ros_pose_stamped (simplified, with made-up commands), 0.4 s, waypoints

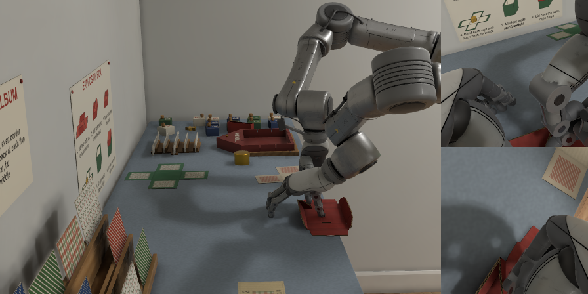R 555 -10 34, 2 59 -81, -2 -81 -59, 0, tips 22 47 87, 19 49 134, 7 47 80, -11 43 72. L 590 26 24, 10 -43 -90, -99 2 -11, 104, tips 9 9 133, 25 -110 136, 7 -112 135, -11 -112 131. Base. Camera 736 1537 591, 2 -97 -26, -100 -2 -3
right_pose: {position: {x: 0.5547, y: -0.0103, z: 0.0344}, orientation: {x: -0.951, y: 0.013, z: -0.004, w: 0.310}}
right_gripper: {position: 0.0000}
right_thumb: {thumb_x: 0.0224, thumb_y: 0.0471, thumb_z: 0.0868}
right_index: {index_x: 0.0189, index_y: 0.0494, index_z: 0.1337}
right_middle: {middle_x: 0.0067, middle_y: 0.0472, middle_z: 0.0804}
right_ring: {ring_x: -0.0111, ring_y: 0.0433, ring_z: 0.0718}
left_pose: {position: {x: 0.5898, y: 0.0263, z: 0.0242}, orientation: {x: 0.674, y: -0.705, z: 0.191, w: 0.115}}
left_gripper: {position: 0.1035}
left_thumb: {thumb_x: 0.0089, thumb_y: 0.0089, thumb_z: 0.1330}
left_index: {index_x: 0.0246, index_y: -0.1099, index_z: 0.1357}
left_middle: {middle_x: 0.0067, middle_y: -0.1118, middle_z: 0.1353}
left_ring: {ring_x: -0.0112, ring_y: -0.1124, ring_z: 0.1314}
base: {forward: 0.0000, left: 0.0000, turn_left: 0.000}

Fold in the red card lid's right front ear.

right_pose: {position: {x: 0.4951, y: -0.0510, z: 0.0597}, orientation: {x: -0.951, y: 0.012, z: -0.004, w: 0.310}}
right_thumb: {thumb_x: 0.0228, thumb_y: 0.0483, thumb_z: 0.0873}
right_index: {index_x: 0.0182, index_y: 0.0514, index_z: 0.1341}
right_middle: {middle_x: 0.0067, middle_y: 0.0472, middle_z: 0.0803}
right_ring: {ring_x: -0.0111, ring_y: 0.0433, ring_z: 0.0717}
left_pose: {position: {x: 0.5891, y: 0.0265, z: 0.0188}, orientation: {x: 0.671, y: -0.707, z: 0.200, w: 0.106}}
left_gripper: {position: 0.1037}
left_thumb: {thumb_x: 0.0085, thumb_y: 0.0121, thumb_z: 0.1316}
left_index: {index_x: 0.0247, index_y: -0.1114, index_z: 0.1359}
left_middle: {middle_x: 0.0068, middle_y: -0.1126, middle_z: 0.1353}
left_ring: {ring_x: -0.0113, ring_y: -0.1129, ring_z: 0.1312}
base: {forward: 0.0001, left: 0.0000, turn_left: 0.000}
